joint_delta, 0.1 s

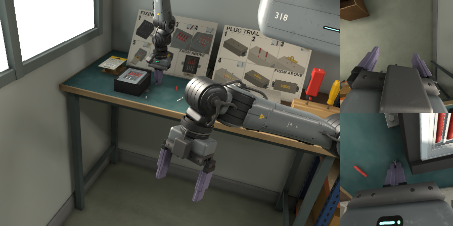R joints 4 92 -120 88 27 4 -108, -100 -642 13, 0 0 -100, 33 -94 0, 4. L joints 27 -5 -48 87 22 -100 26, 512 -45 165, 27 3 -96, 1 -100 -3, 94. Torso joints 542. Base. Camera 964 244 659, -69 -52 -51, -64 76 10

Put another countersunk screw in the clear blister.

R500504501504499501498497 B500500500
